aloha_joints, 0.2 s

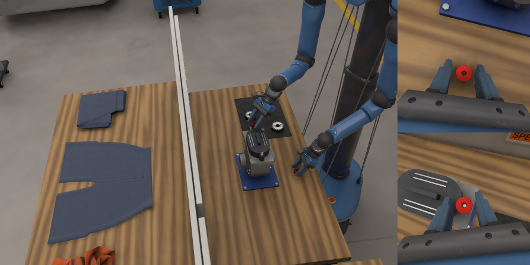R joints -19 -4 113 -15 -75 -157, 520 -121 249, 60 -5 -80, -8 -100 0, 42. L joints -15 -11 80 11 -39 159, 425 99 22, 47 -24 -85, -47 -88 -1, 44. Torso joints 842. Base. Camera 1453 851 1582, -37 -59 -72, -80 59 -7
[-0.254, -0.196, 1.403, 0.190, -0.675, 2.783, 0.46, -0.334, -0.073, 1.977, -0.258, -1.305, -2.736, 0.45, 0.842, 0.000, 0.000, 0.000]

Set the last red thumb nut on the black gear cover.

[-0.254, -0.191, 1.388, 0.192, -0.665, 2.780, 0.04, -0.334, -0.074, 1.978, -0.258, -1.305, -2.736, 0.45, 0.842, 0.000, 0.000, 0.000]
